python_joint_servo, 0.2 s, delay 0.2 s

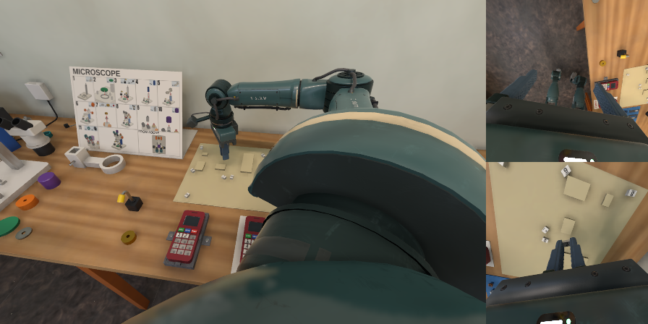R joints 56 80 -65 98 -97 82 -38, 404 -463 847, 1 0 -100, 82 -57 1, 13. L joints 121 24 -98 83 -63 98 -122, 471 96 1120, 0 0 -100, 0 -100 0, 110. Torso joints 353. Base. Head -57 43. Camera 74 -69 1286, 40 -61 -68, -84 -55 0
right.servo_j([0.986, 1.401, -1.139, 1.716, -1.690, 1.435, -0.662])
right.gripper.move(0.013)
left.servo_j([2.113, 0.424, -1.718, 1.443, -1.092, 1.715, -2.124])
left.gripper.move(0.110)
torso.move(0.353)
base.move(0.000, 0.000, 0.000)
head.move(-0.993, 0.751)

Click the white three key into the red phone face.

right.servo_j([1.033, 1.380, -1.228, 2.032, -1.745, 1.448, 0.438])
right.gripper.move(0.009)
head.move(-0.992, 0.750)
